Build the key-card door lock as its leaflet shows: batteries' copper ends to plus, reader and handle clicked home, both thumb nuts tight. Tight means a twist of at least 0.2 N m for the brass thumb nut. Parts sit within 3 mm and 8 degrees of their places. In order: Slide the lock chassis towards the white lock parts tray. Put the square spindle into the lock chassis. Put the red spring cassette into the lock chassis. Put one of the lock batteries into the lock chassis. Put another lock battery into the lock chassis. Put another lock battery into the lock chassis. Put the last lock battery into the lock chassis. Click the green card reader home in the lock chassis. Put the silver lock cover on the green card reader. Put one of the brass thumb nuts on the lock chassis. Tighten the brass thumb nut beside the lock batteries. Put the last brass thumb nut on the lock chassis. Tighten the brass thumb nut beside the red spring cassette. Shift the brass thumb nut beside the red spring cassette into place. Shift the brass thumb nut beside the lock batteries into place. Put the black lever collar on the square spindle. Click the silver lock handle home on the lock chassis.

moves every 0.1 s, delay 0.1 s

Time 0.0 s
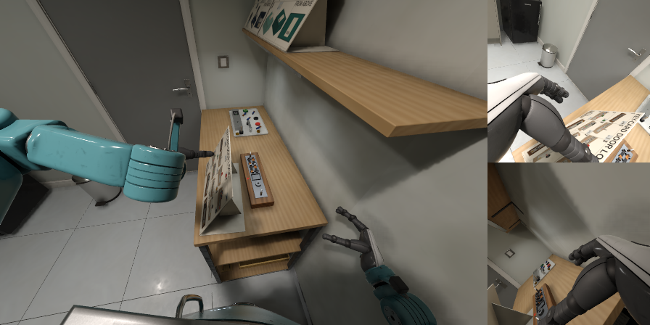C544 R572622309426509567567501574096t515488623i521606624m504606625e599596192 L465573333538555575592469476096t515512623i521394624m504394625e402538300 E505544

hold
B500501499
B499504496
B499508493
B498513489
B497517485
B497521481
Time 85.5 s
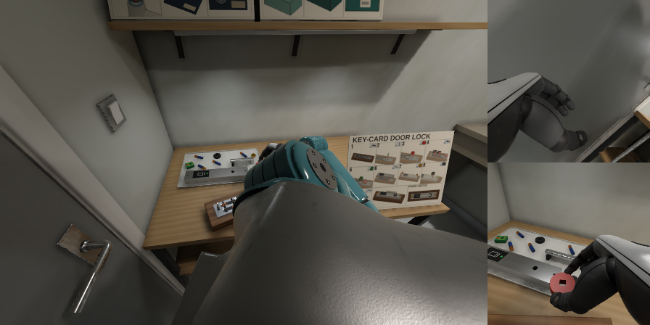C540 R521608368444582494488499599021t516521624i515570625m506545563e575588281 L472650167489518598599500511038t515480624i521426625m504426625e538595155 E424540

R517511468499496501500e511476463
R510508483e508482480
Rt501511498i501490498
Rt501507499i501494499
Rm500500501
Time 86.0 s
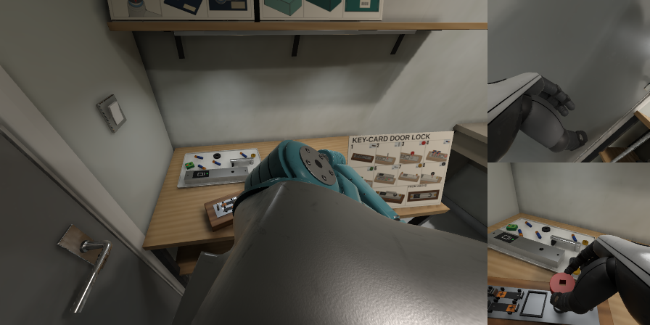C540 R526611359443582492485500599022t516521624i515571625m506545563e578581271 L472651167489517598599500511038t515480624i521426625m504426625e538595155 E424540

hold
R500501500m500500502
R499503501500499500500e503497501
R499504501e505493502
R500505500e505492501
R501505500e504493500
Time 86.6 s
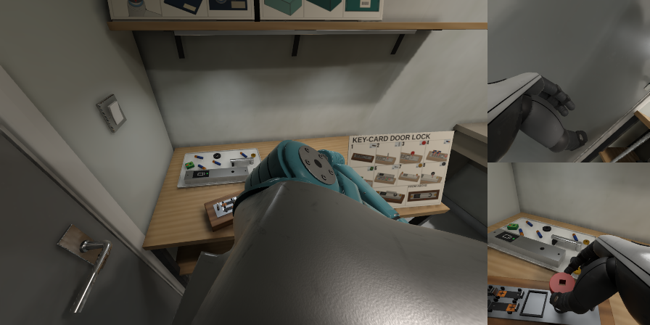C540 R526613359443582491484500599022t516521624i515571625m506545565e580579271 L472651167489518598599500511038t515480624i521426625m504426625e538595155 E424540

R500505500e504494500
R500505500e504494501
R500506500e504494501
R500505500e504493502
R500505500e504493501
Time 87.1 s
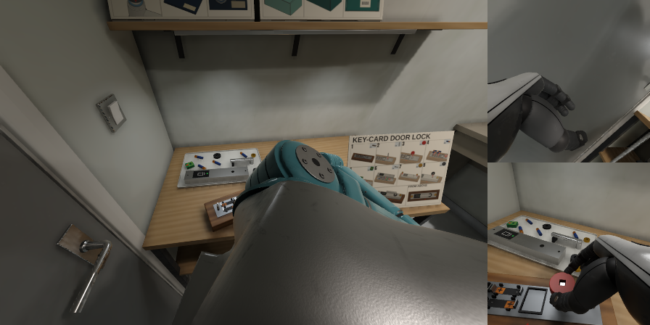C540 R526615359443582491484500599022t516521624i515571625m506545565e582575272 L472650167489518598599500511038t515480624i521426625m504426625e538595155 E424540

R500505500e503495500
R500506500e503495501
R500506500e504493502
R500505500e504493502
R500505500e503495502
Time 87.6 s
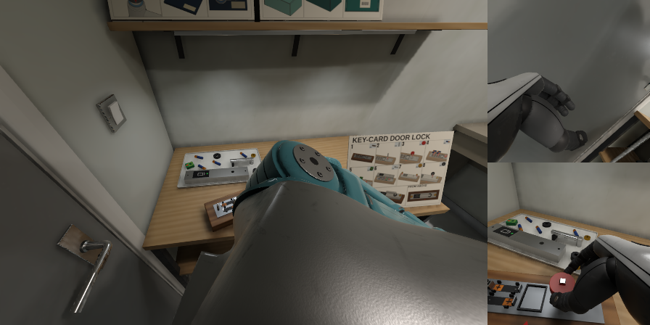C540 R526618359443582491484500599022t516521624i515571625m506545565e583573273 L472651167489517598599500511038t515480624i521426625m504426625e538595155 E424540

R500506500e503495503
R500506500e504493503
R500505500e504493502
R500505500e502497501
R500505500e500500501
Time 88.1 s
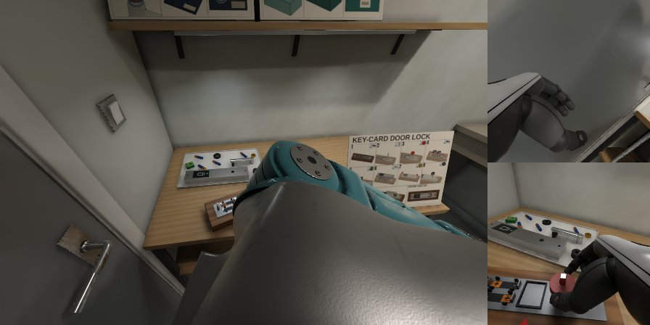C540 R526621359443582491484500599022t516521624i515571625m506545565e585570274 L472650167489518598599501511038t515480624i521426625m504426625e538595155 E424540

R500505500e499502501
R500506500e500501500
R500506500e499503500
R500505500
R500505500
